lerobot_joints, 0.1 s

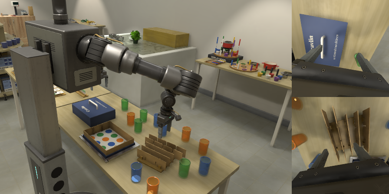R joints 63 60 -95 110 -67 -21 40, 385 -396 945, -1 1 -100, -99 -11 0, 80. L joints 90 37 -123 108 -59 -9 -122, 460 282 995, 0 0 -100, 98 -18 0, 110. Torso joints 934. Base. Camera -519 -1025 1654, 69 59 -41, 67 -74 4
{"right_j1.pos": 63.2, "right_j2.pos": 60.2, "right_j3.pos": -94.7, "right_j4.pos": 109.9, "right_j5.pos": -67.2, "right_j6.pos": -21.2, "right_j7.pos": 39.7, "right_grip.pos": 73, "left_j1.pos": 90.4, "left_j2.pos": 37.0, "left_j3.pos": -122.9, "left_j4.pos": 108.2, "left_j5.pos": -58.5, "left_j6.pos": -9.4, "left_j7.pos": -121.8, "left_grip.pos": 100, "t1.pos": 933.8, "forward.pos": 0.0, "left.pos": 0.0, "turn_left.pos": 0.0}

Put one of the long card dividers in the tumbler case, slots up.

{"right_j1.pos": 59.1, "right_j2.pos": 58.5, "right_j3.pos": -95.3, "right_j4.pos": 105.3, "right_j5.pos": -62.3, "right_j6.pos": -23.1, "right_j7.pos": 35.6, "right_grip.pos": 43, "left_j1.pos": 90.4, "left_j2.pos": 37.1, "left_j3.pos": -122.9, "left_j4.pos": 108.2, "left_j5.pos": -58.5, "left_j6.pos": -9.4, "left_j7.pos": -121.8, "left_grip.pos": 100, "t1.pos": 933.9, "forward.pos": -0.1, "left.pos": 0.0, "turn_left.pos": 0.0}
